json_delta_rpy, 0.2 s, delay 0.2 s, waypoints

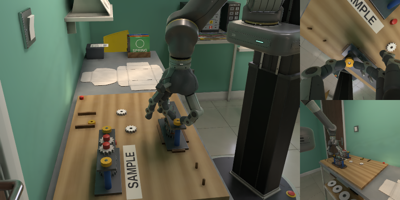R 548 138 117, 0 0 -100, 29 -96 0, 19, tips 0 -23 158, 30 94 176, 0 19 160, -30 95 176. Base. Camera 1015 761 555, -46 -78 -43, -86 51 0

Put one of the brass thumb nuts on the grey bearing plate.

{"arm": {"position": {"x": -0.4, "y": 0.9, "z": 0.9}, "rotation": {"roll": -0.1, "pitch": 0.1, "yaw": 6.1}, "grip": 0.16, "thumb": {"thumb_x": 0.0, "thumb_y": -3.1, "thumb_z": 0.0}, "index": {"index_x": 0.0, "index_y": 0.4, "index_z": 0.0}, "middle": {"middle_x": 0.0, "middle_y": 3.0, "middle_z": 0.2}, "ring": {"ring_x": 0.0, "ring_y": -0.1, "ring_z": 0.1}}, "base": {"forward": 0.3, "left": 0.0, "turn_left": 0.0}}
